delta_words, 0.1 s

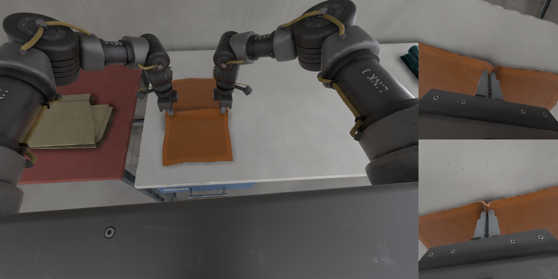R 60 608 475, 0 100 1, 5 1 -100, 4. L -169 609 463, 0 100 1, -5 -1 100, 4. Base. Camera 1444, 0 88 47, 100 0 0

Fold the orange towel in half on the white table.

R left 2 up 23 away 6 tipaway 0 close 4 L left 2 up 23 away 6 tipaway 1 close 4
